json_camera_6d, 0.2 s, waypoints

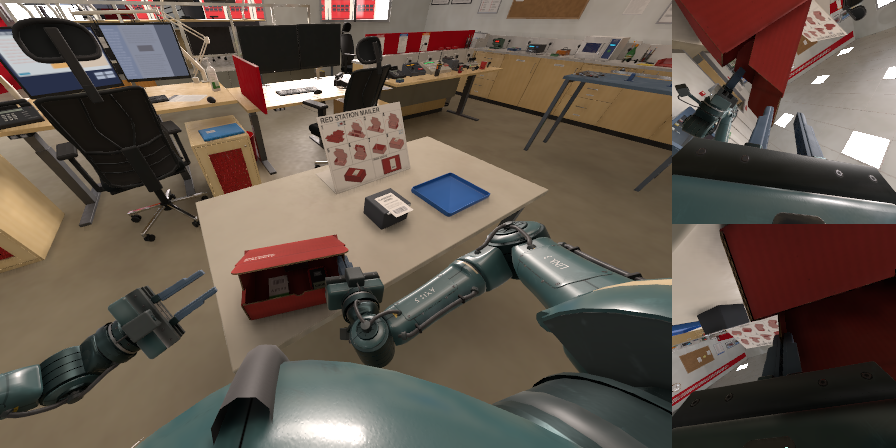R 17 91 538, -20 -46 87, -98 8 -19, 2. L -252 115 426, 73 -55 41, -56 -82 -10, 30. Base. Head -16 43. Camera 549, 0 -73 -68
{"right": {"position": [0.017, 0.091, 0.538], "rotation": [-0.019, 0.886, 0.463, -0.980, 0.075, -0.185], "gripper": 0.002}, "left": {"position": [-0.252, 0.115, 0.426], "rotation": [-0.392, 0.150, 0.908, -0.556, -0.825, -0.104], "gripper": 0.030}, "base": [0.000, 0.000, 0.000], "head": [-0.278, 0.750]}

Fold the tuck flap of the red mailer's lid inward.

{"right": {"position": [0.017, 0.091, 0.538], "rotation": [-0.017, 0.892, 0.451, -0.981, 0.072, -0.180], "gripper": 0.000}, "left": {"position": [-0.255, 0.110, 0.419], "rotation": [-0.343, -0.066, 0.937, -0.346, -0.919, -0.191], "gripper": 0.030}, "base": [0.000, 0.001, 0.000], "head": [-0.276, 0.750]}
